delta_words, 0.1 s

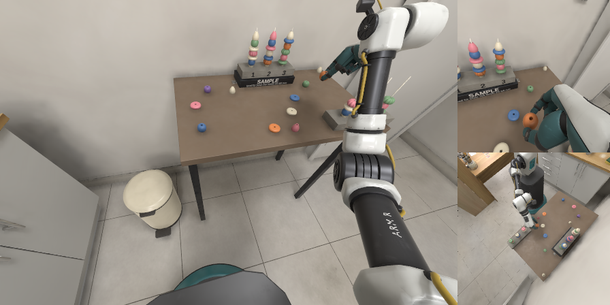R 341 255 545, -39 90 21, 49 0 87, 14, tips 15 27 124, 15 67 125, 7 45 62, -10 42 56, -22 41 51. Base. Head -14 37. Camera 409, 5 79 61, 100 -6 0

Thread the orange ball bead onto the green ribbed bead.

R right 55 up 21 near 2 cw 3 close 14t500510497i501490498m500499501r500500500l501499500 B500500500
